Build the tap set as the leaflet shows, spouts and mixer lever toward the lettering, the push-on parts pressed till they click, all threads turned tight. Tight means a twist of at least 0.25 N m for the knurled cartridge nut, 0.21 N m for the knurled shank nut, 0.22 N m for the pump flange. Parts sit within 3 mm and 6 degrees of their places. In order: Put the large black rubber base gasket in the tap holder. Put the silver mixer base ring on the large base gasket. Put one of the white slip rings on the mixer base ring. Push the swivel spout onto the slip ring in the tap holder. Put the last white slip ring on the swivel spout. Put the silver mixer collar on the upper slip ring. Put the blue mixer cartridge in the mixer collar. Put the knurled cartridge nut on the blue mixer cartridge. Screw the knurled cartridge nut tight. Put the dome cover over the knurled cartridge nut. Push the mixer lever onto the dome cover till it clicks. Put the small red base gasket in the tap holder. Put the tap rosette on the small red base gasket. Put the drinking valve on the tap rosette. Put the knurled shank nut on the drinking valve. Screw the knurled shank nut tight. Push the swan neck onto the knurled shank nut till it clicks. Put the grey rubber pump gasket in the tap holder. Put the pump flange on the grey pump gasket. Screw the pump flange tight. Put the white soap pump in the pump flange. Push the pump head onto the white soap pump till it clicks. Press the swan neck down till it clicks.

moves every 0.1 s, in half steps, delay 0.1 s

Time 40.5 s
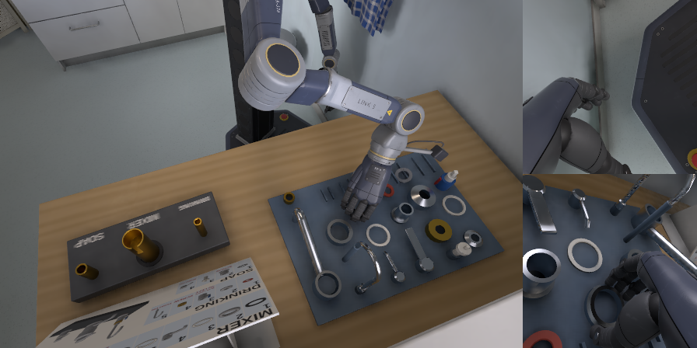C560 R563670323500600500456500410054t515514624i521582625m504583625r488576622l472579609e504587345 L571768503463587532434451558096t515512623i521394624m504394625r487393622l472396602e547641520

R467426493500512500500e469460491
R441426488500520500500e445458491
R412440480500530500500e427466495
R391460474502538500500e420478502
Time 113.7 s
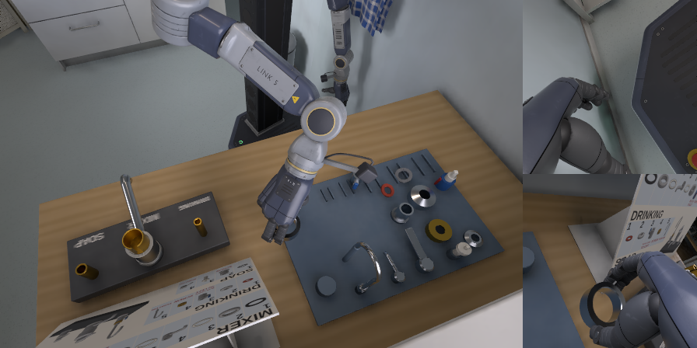C560 R506644301501600500438500422052t515514624i524581625m505581625r490542557l478541551e462571371 L583768503473587540451451572096t515512623i521394624m504394625r487393622l472396602e565640526

R386464487500524500500t502532492r500501499e450482523
R386466487500524502500e460484520
R386464489500526502500e462486522
R388464488500526500500e466488521
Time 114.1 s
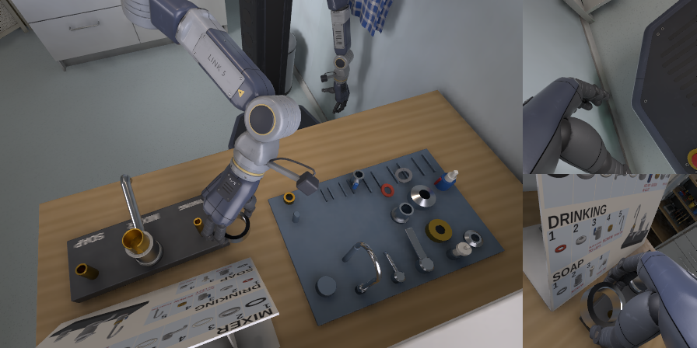C560 R480637298500600500424500435052t515514624i524581625m505581625r490542556l478542551e451567376 L583768503473587540451451572096t515512623i521394624m504394625r487393622l472396602e565640526

R388464488500524500500e472488519
R386464489500524500500e477488516
R386466489500526502500e485490513
R392476488500524502500e493502507
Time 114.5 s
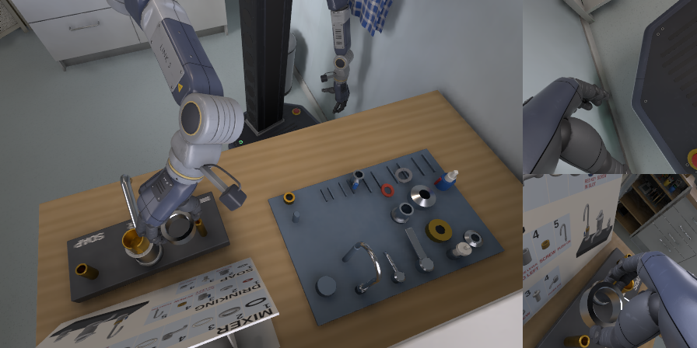C560 R455629295500600500413500451052t515514624i524581625m505581625r490542556l478542551e446565380 L583768503473587540451451572096t515512623i521394624m504394625r487393622l472396602e565641526

R403490489500522500500e500506500
R435516496498514500500
R472534501498506502500
R492524501
